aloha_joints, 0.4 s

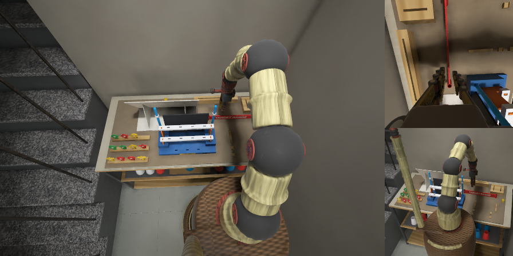R joints 9 33 34 78 -1 36 88, 647 -98 141, 0 -1 -100, -99 11 0, 21. Torso joints 322. Base. Camera 44 182 1036, 48 -7 -88, -14 -99 0
[0.156, 0.571, 0.590, 1.355, -0.012, 0.621, 1.534, 0.16, 0.322, 0.000, 0.000, 0.000]

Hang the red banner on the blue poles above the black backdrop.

[0.130, 0.619, 0.604, 1.331, -0.001, 0.583, 1.551, 0.16, 0.322, 0.000, 0.000, 0.000]
